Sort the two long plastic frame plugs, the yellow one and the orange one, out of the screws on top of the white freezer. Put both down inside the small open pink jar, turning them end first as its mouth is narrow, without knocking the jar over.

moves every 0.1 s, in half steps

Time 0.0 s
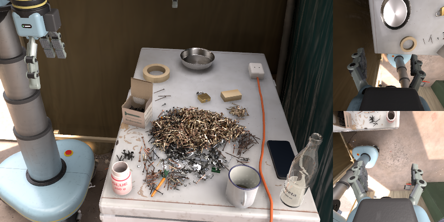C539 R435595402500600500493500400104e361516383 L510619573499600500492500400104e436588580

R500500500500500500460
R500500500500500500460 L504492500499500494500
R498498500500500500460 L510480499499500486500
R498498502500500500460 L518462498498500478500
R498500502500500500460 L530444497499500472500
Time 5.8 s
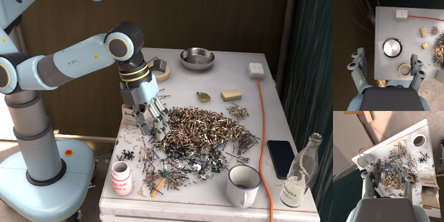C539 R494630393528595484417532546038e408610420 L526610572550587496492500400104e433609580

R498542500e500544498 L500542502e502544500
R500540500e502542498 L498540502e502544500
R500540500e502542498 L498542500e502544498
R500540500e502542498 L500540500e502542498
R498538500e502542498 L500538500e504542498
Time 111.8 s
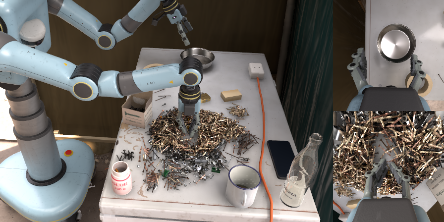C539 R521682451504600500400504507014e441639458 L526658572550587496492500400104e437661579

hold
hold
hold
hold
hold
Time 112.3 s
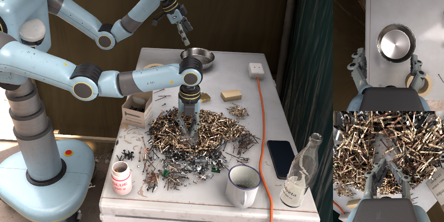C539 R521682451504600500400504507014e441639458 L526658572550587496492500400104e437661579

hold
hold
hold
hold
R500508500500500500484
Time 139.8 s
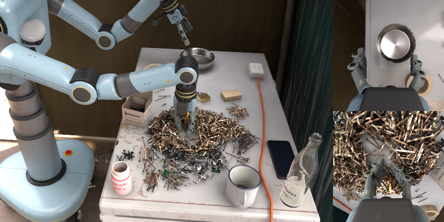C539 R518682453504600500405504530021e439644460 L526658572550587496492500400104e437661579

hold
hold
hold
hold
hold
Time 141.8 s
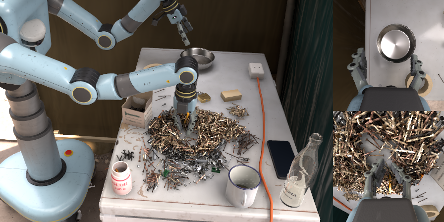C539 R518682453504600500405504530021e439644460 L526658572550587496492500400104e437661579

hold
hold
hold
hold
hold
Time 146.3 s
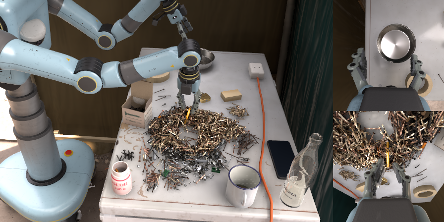C539 R522673472508599513405503530023e441639466 L526658572550587496492500400104e437661579

hold
hold
hold
hold
hold
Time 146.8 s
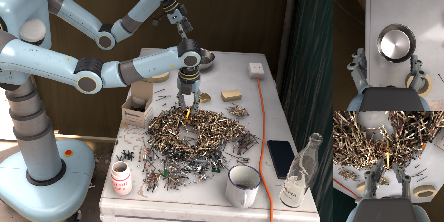C539 R522673472508599513405503530023e441639466 L526658572550587496492500400104e437661579

hold
hold
hold
hold
hold
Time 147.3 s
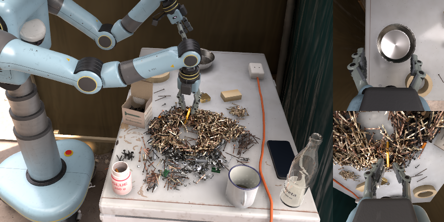C539 R522673472508599513405503530023e441639466 L526658572550587496492500400104e437661579

hold
hold
hold
hold
hold
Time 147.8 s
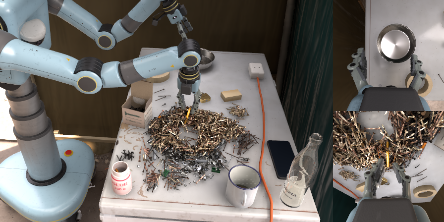C539 R522673472508599513405503530023e441639466 L526658572550587496492500400104e437661579

hold
hold
hold
hold
hold
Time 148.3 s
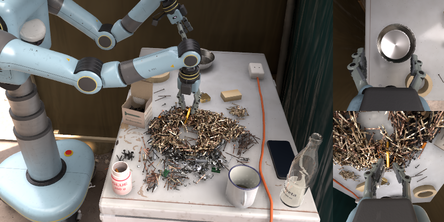C539 R522673472508599513405503530023e441639466 L526658572550587496492500400104e437661579

hold
hold
hold
hold
hold
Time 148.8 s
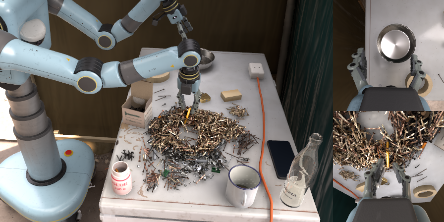C539 R522673472508599513405503530023e441639466 L526658572550587496492500400104e437661579

hold
hold
hold
hold
hold
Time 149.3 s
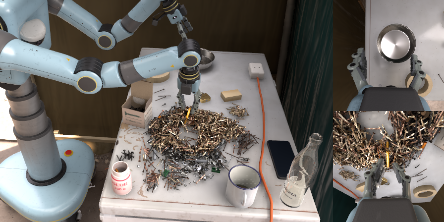C539 R522673472508599513405503530023e441639466 L526658572550587496492500400104e437661579

hold
hold
hold
hold
hold
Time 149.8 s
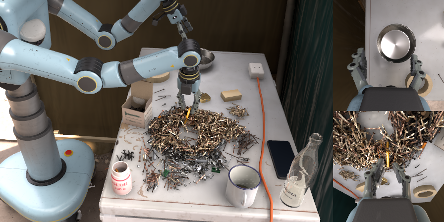C539 R522673472508599513405503530023e441639466 L526658572550587496492500400104e437661579

hold
hold
hold
hold
R502504500504500500494
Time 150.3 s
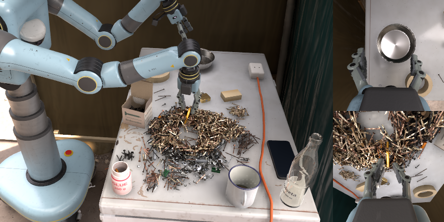C539 R523674472508599513405503530023e441639466 L526658572550587496492500400104e437661579

R502510502506502501500
R502516502506504501500
R502518504506504499500
R500516502
R500514500502502500500
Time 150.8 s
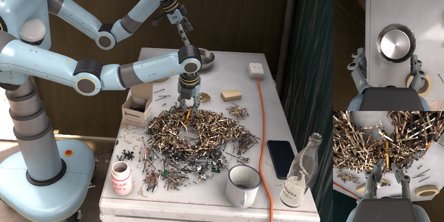C539 R523677473508598518405502532016e441640465 L526658572550587496492500400104e437661579

hold
hold
hold
hold
hold
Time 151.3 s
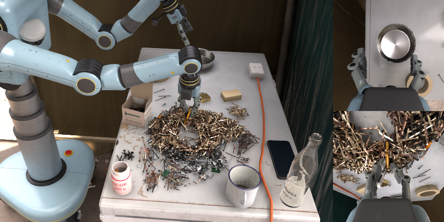C539 R523678473508598518406501533015e441639465 L526658572550587496492500400104e437661579

hold
hold
hold
hold
hold
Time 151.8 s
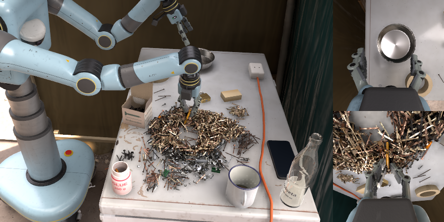C539 R523678473508598518406501533015e441640465 L526658572550587496492500400104e437661579

hold
hold
hold
hold
hold
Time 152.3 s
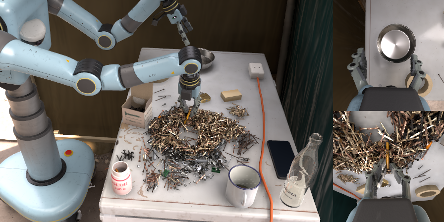C539 R523678473508598518406502533015e441640465 L526658572550587496492500400104e437661579

hold
hold
hold
hold
hold
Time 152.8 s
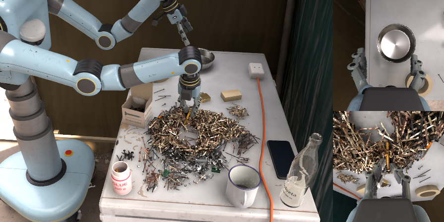C539 R523678473508598518406502533015e441640465 L526658572550587496492500400104e437661579

hold
hold
hold
hold
hold
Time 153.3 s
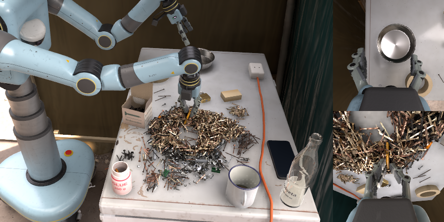C539 R523678473508598518406502533015e441640465 L526658572550587496492500400104e437661579

hold
hold
hold
hold
hold
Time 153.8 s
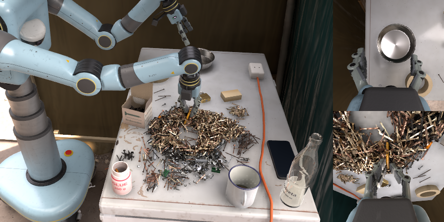C539 R523678473508598518406502533015e441640465 L526658572550587496492500400104e437661579

hold
hold
hold
hold
hold
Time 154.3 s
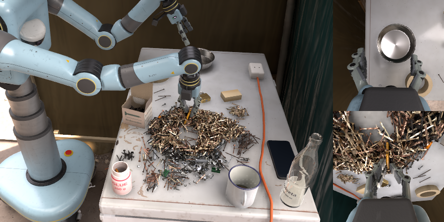C539 R523678473508598518406502533015e441640465 L526658572550587496492500400104e437661579

hold
hold
hold
hold
hold
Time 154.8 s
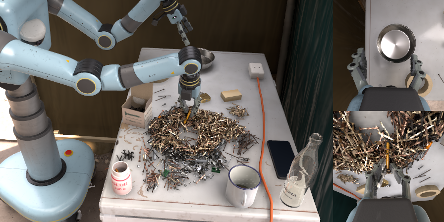C539 R523678473508598518406502533015e441640465 L526658572550587496492500400104e437661579

hold
hold
hold
hold
hold
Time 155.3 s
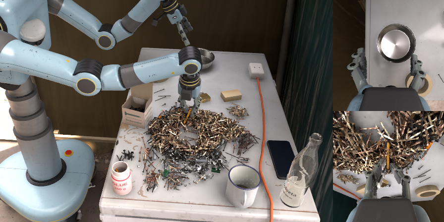C539 R523678473508598518406502533015e441640465 L526658572550587496492500400104e437661579

hold
hold
hold
hold
hold
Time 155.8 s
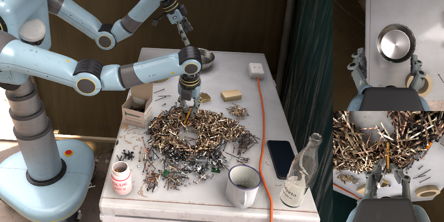C539 R523678473508598518406502533015e441640465 L526658572550587496492500400104e437661579

R498506500496500502500
R498512500492500503500
R498514500490498503500
R498514500490498503500
R498512500494500503500
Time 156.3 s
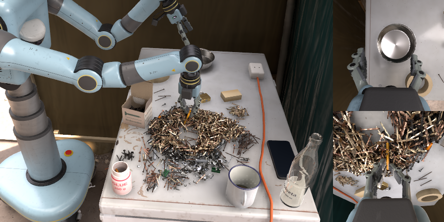C539 R523679473506599512405502532014e442638467 L526658572550587496492500400104e437661579

hold
hold
hold
hold
hold
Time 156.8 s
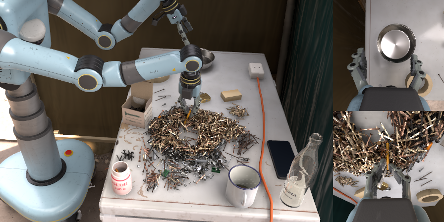C539 R523679473506599511405502533013e442638467 L526658572550587496492500400104e437661579

hold
hold
hold
hold
hold
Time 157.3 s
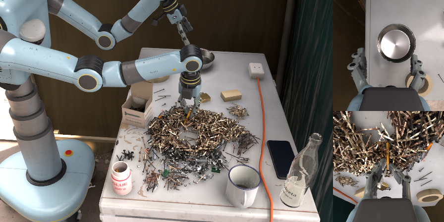C539 R523679473506599511405502533013e442638467 L526658572550587496492500400104e437661579

hold
hold
hold
hold
hold
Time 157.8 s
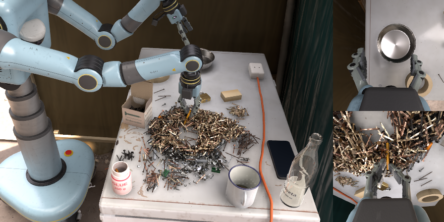C539 R523679473506599511405502533013e442638467 L526658572550587496492500400104e437661579

hold
hold
hold
hold
hold
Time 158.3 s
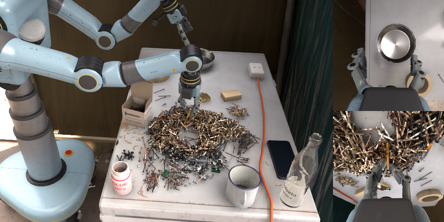C539 R523679473506599511405502533013e442638467 L526658572550587496492500400104e437661579

hold
hold
hold
hold
hold
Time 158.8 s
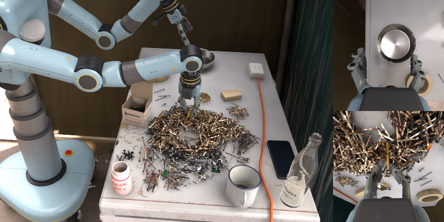C539 R523679473506599511405502533013e442638467 L526658572550587496492500400104e437661579

hold
hold
hold
hold
hold
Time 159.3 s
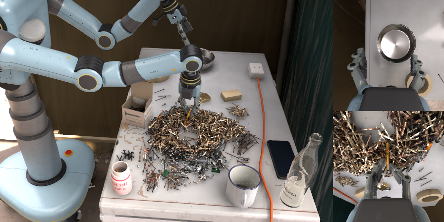C539 R523679473506599511405502533013e442638467 L526658572550587496492500400104e437661579

hold
hold
hold
hold
hold
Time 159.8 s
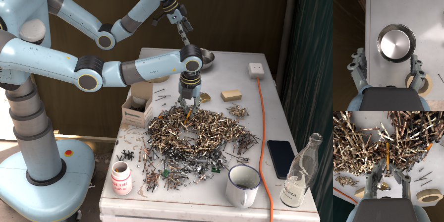C539 R523679473506599511405502533013e442638467 L526658572550587496492500400104e437661579

hold
hold
hold
hold
hold
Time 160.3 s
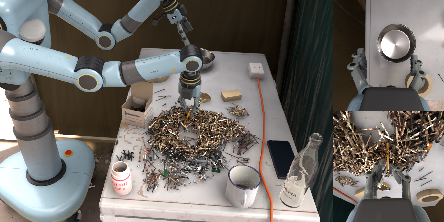C539 R523679473506599511405502533013e442638467 L526658572550587496492500400104e437661579

hold
hold
hold
hold
hold
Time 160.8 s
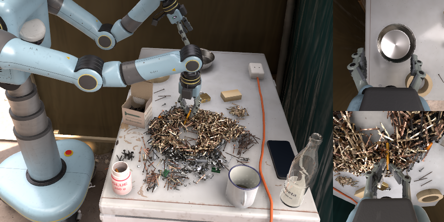C539 R523679473506599511405502533013e442638467 L526658572550587496492500400104e437661579

hold
hold
hold
hold
hold
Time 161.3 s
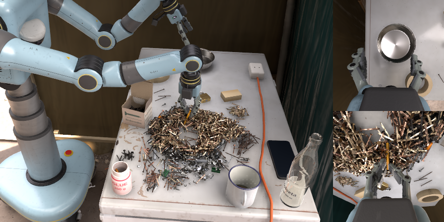C539 R523679473506599511405502533013e442638467 L526658572550587496492500400104e437661579

hold
hold
hold
hold
hold
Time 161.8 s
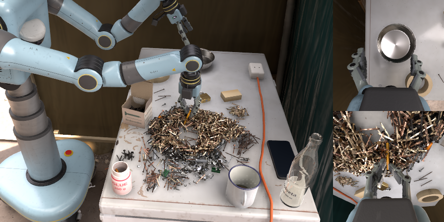C539 R523679473506599511405502533013e442638467 L526658572550587496492500400104e437661579

hold
hold
hold
hold
hold
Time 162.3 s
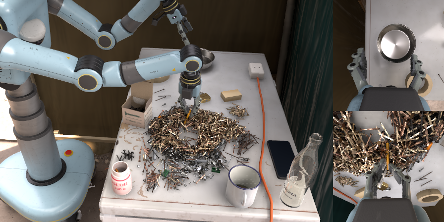C539 R523679473506599511405502533013e442638467 L526658572550587496492500400104e437661579

hold
hold
hold
R498500498
R498492496
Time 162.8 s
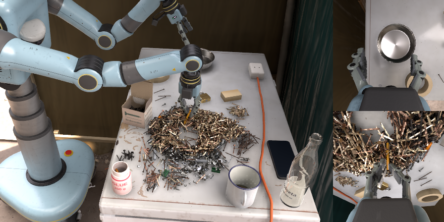C539 R523679473506599511405502533013e442638467 L526658572550587496492500400104e437661579

R497490492
R493490487
R492496483498500500500
R494502483496500502500
R495508487496500502500
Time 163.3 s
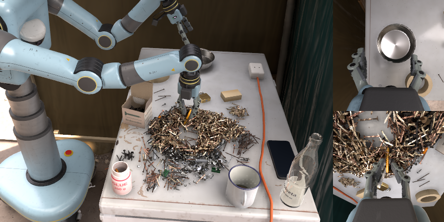C539 R522678469505599509405502532016e441639466 L526658572550587496492500400104e437661579

R495510491
R497514494
R497516494
R498516496
R498516496 L500500500
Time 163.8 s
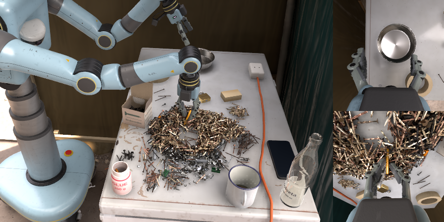C539 R522679469505599509405502532015e441640466 L526658572550587496492500400104e437661579

R498514498
hold
R496512498500500502500
hold
hold
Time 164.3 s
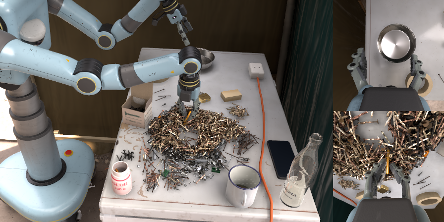C539 R522679469505599509405502532015e441640465 L526658572550587496492500400104e437661580

hold
hold
hold
hold
hold
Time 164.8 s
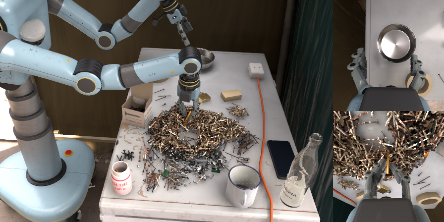C539 R522679468505599509405502532015e441640465 L526658572550587496492500400104e437661580

hold
hold
hold
hold
hold
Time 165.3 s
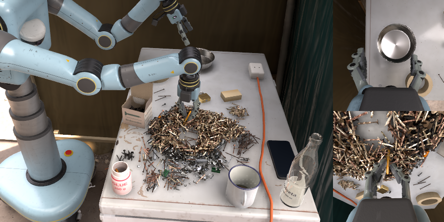C539 R522680468505599509405502532014e441640465 L526658572550587496492500400104e437661580

hold
hold
hold
hold
hold
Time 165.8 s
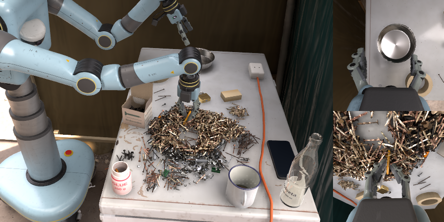C539 R522680468505599509405502532014e441640465 L526658572550587496492500400104e437661580

hold
hold
hold
hold
hold
